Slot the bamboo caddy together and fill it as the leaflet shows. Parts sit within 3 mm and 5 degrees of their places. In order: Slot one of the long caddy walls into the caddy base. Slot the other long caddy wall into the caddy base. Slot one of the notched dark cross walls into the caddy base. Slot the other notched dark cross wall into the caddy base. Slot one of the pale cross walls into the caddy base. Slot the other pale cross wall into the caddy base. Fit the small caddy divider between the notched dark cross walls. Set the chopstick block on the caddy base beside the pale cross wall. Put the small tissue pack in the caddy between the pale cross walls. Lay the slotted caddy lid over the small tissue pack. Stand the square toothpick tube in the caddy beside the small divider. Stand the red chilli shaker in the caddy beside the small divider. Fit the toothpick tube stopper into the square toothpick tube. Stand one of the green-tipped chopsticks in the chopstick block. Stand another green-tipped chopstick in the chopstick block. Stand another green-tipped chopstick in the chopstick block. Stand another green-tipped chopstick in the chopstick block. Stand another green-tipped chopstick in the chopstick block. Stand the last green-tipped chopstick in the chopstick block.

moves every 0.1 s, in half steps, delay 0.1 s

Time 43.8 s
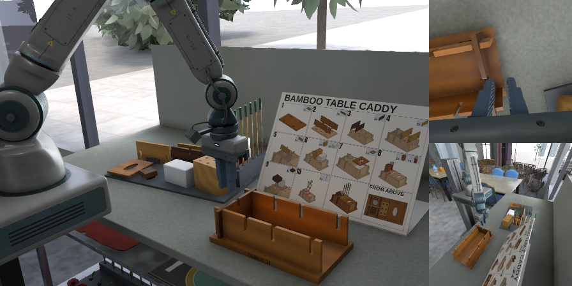C518 R500608494500600501433499574018e454475487

R466498598500538500500
R465498596500538500500
R467500597500538500500
R467500597500538500500
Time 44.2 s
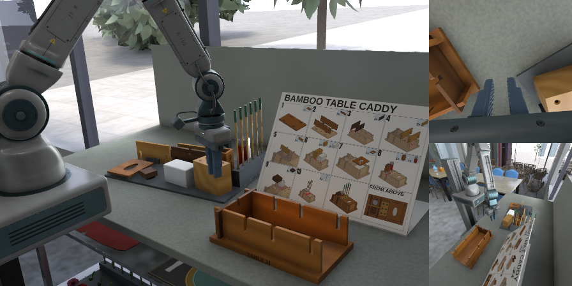C518 R492608515500600501457499590018e447475502

R467498597500538500500
R467498597500538500500
R467498597500538500500
R467500597500538500500
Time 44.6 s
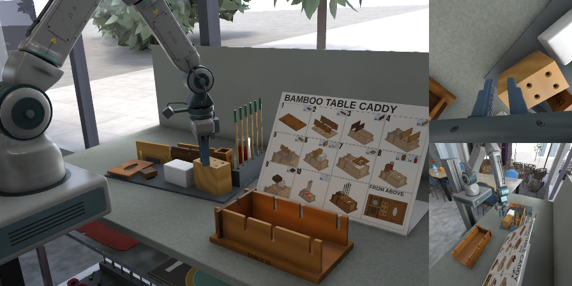C518 R485608536500600500484500599018e439476516

R467498597500538500500
R467498597500538500500
R467498597502538499503
R467500597502538499500
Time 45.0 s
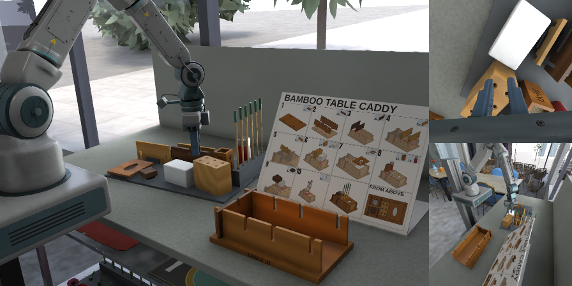C518 R478607557500600500512500599018e430480529

R467498597502538499500
R467498597500538500500
R467498597500538500500
R471502588502536499500
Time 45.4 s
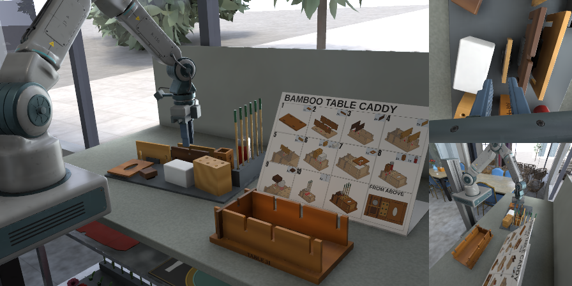C518 R471607577500600500539500592021e421485540

R477508570502530499500
R486518543500518500500
R494526520
R497520507
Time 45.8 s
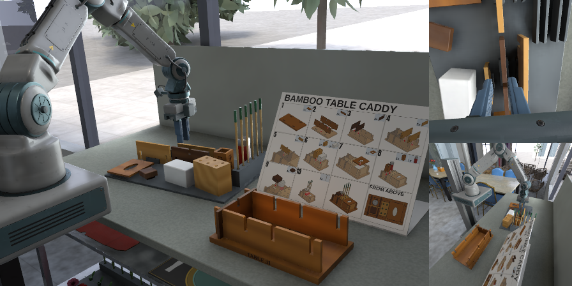C518 R466610590500600499555501584021e415492548

hold
hold
hold
R505512501503502501500
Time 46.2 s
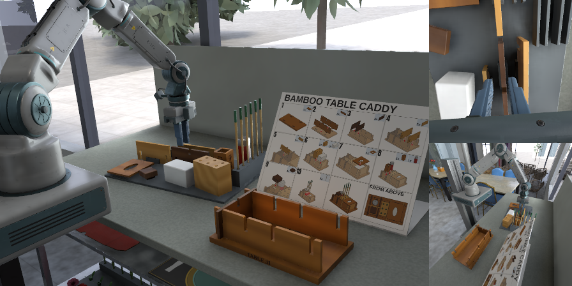C518 R466611590500600500555500584021e415494549

R509524504
R508530502503500501500
R503532501
R500530500
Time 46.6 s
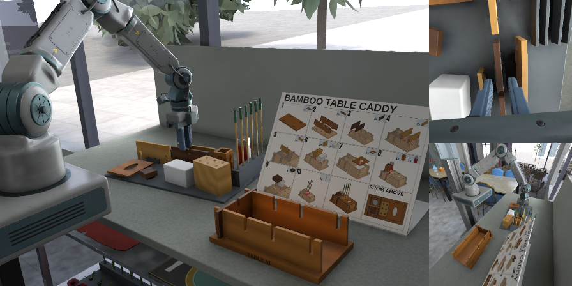C518 R467616591499600501555499583021e418497550

R500524500
R502514499
hold
R500500500
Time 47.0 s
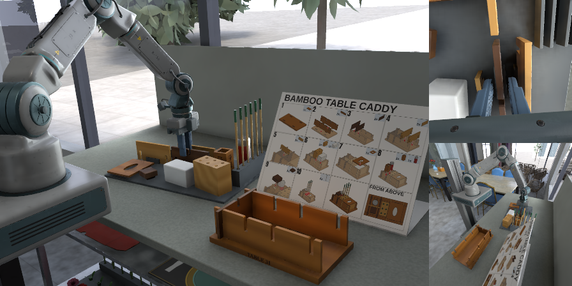C518 R468621591499600502555499583021e419499551

R500500500500500500478
hold
hold
hold
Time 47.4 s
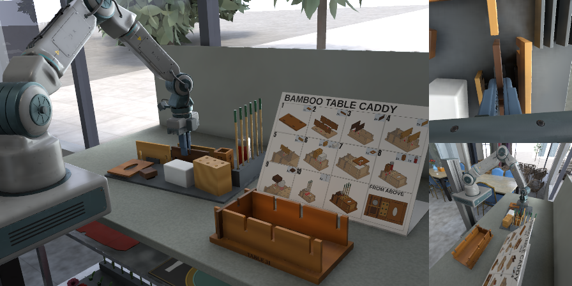C518 R468621591499600502555499583007e419500551

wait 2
R500484500
R500466500
R500448500
R499438498
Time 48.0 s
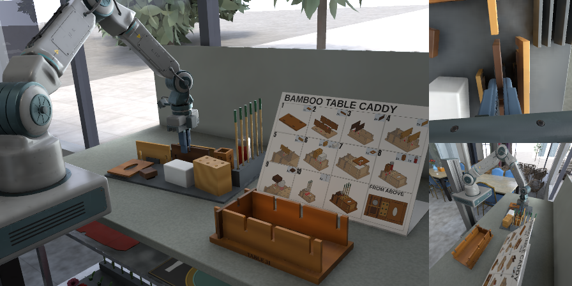C518 R468617591499600502555499583007e419498550

R499418494
R499408482500498500500
R503420454500488500500
R502446426498476501500e493444450
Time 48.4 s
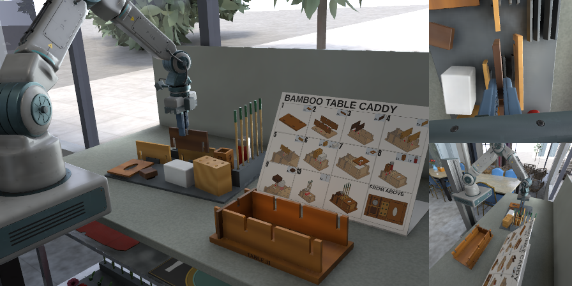C518 R467601589499600502555499584007e415488544

R506474405498468501500
R508492393498464501500
R513500387498462501500
R521500387498462501500
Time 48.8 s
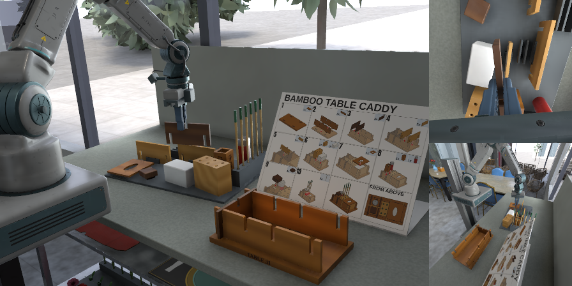C518 R468594571499600501535499594007e416476532

R528500392498464501500
R536500394500464500500
R546500398499464498500
R551500399499464498500
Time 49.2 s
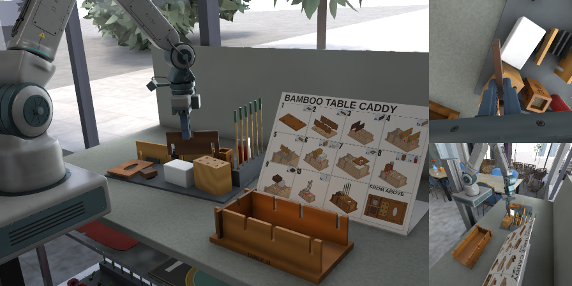C518 R474594547499600501509499600007e423470520

R553500402498464501500
R558500402498464501500
R558500402500464500500
R556500403500464500500
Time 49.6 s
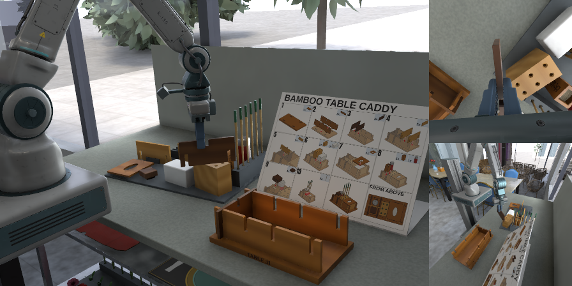C518 R486594526499600500482499598007e432468509

R556500403499464498500
R556502403499464498500
R556500403500464500500
R558500402500464500500
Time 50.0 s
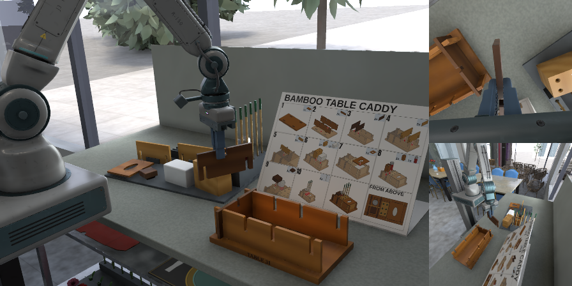C518 R498594505499600500457499590007e441469499

R556500403500464500500
R554502404499464498500e539518456
R550502412499468498500
R542508426500472500500
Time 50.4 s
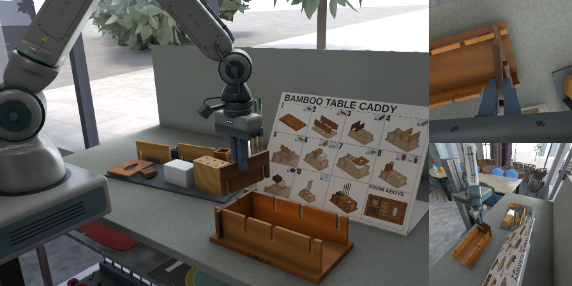C518 R510594484499600501434499576007e449472488

R528518453500482500500
R513526478
R504518495499498498500
hold
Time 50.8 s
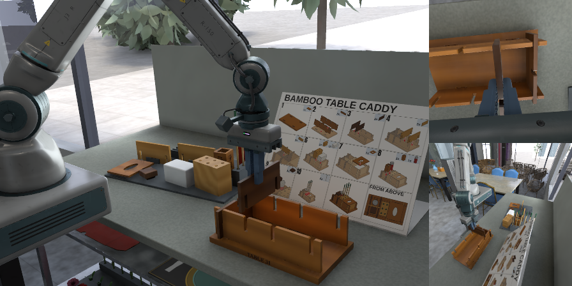C518 R516598473499600501425499566007e456476482

R500500500
hold
R498502501500500500505
R498510501
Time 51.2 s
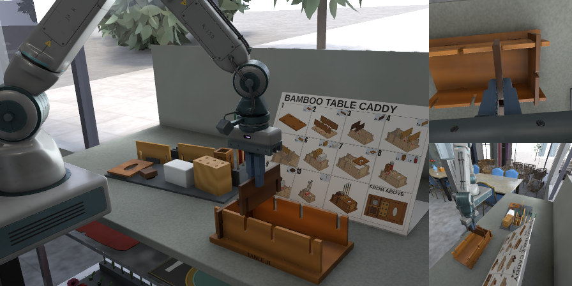C518 R517599473500600500424500566007e456477482

R499518503501500502500
R501522502
R500522500
R500530500
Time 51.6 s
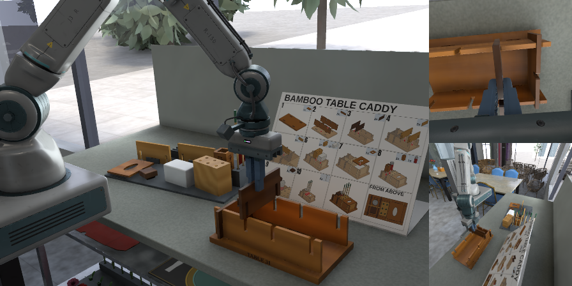C518 R517602474499600501424499565007e458478482

R500536500
R501534502
R500526500
R498524501
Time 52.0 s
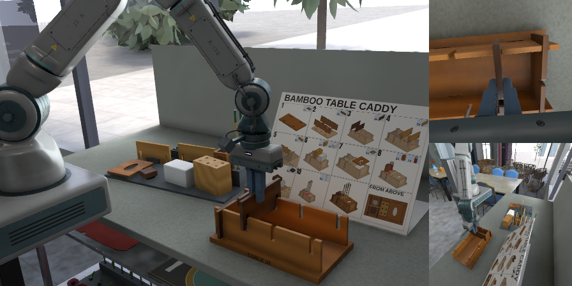C518 R517609474499600501424499566007e462482481

R500526500
R498532501
R498536501
R498530501
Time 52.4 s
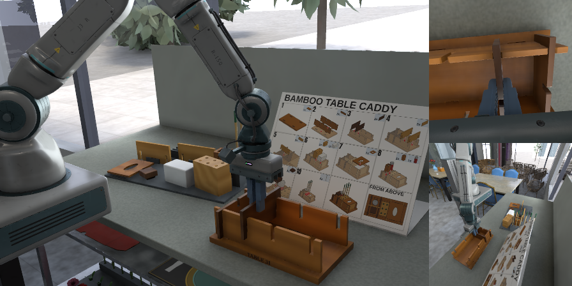C518 R517615474499600501424499565007e465485481

R498524501
hold
hold
R500504500500500500510
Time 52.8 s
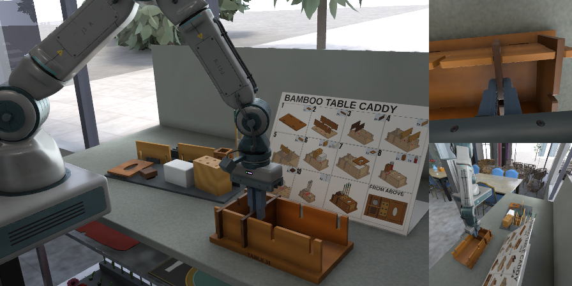C518 R517619474500600501425499566008e467488481

R500502500
hold
R500498500
hold
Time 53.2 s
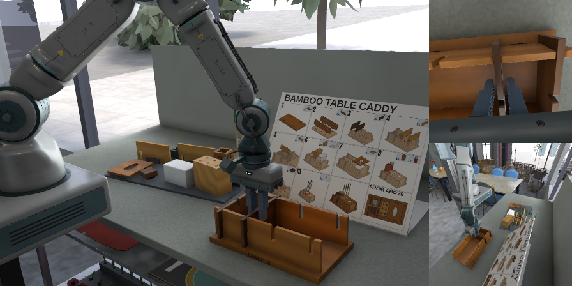C518 R517620474500600501424499566018e467488481

hold
hold
hold
R500478500
R498458504
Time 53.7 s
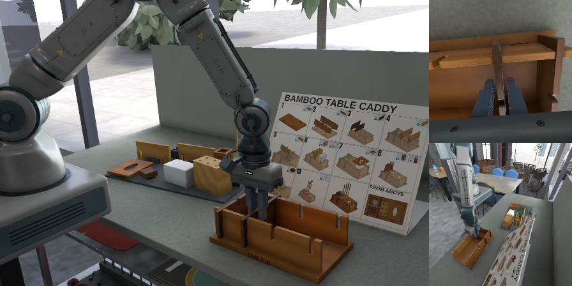C518 R517619474499600501424499566018e467488481

R488448519500506500500
R475452541500512500500
R460470569500520500500
R448488588500526500500
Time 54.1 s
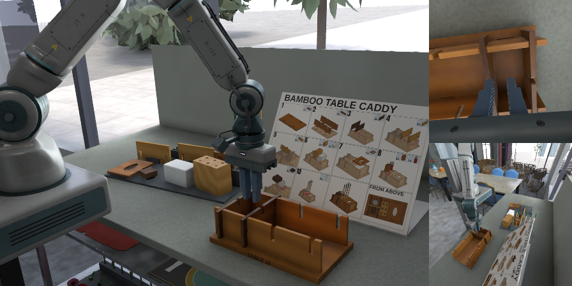C518 R513609480500600501429499570018e461481484

R441498596500528500500
R442498598500528500500
R442498598500530500500
R442498598500530500500
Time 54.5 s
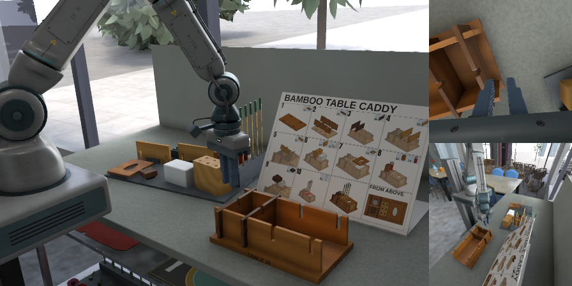C518 R501608500500600501445499583018e453477497

R444498597500528500500
R441498596501528502500
R441498596501530502500
R442498598500530500500e444502566
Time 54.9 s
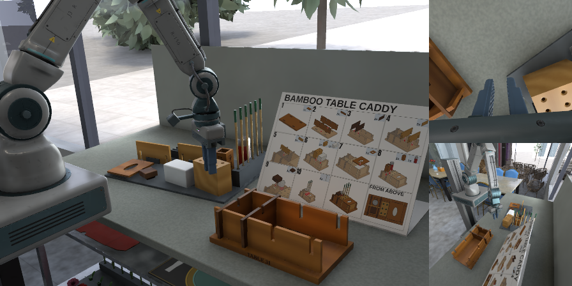C518 R488608521499600501464499593018e443475510

R444498597500528500500
R442498598500528500500
R444498597500528500500
R444498597500530500500
